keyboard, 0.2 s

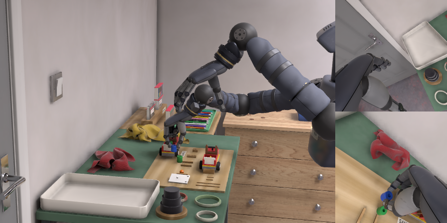R 33 616 1985, -1 100 0, -98 -1 19, 7, tips 15 31 124, 15 62 126, 7 44 68, -10 41 59, -21 40 54. L 95 350 1472, 0 100 0, 100 0 -6, 96, tips 15 12 123, 21 -106 124, 4 -106 125, -13 -107 122, -28 -104 102. Camera 1550, 0 24 97, 100 -2 0

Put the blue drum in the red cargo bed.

R> d39 r22 s24 x7 middle 0 0 -2 little -1 1 -1
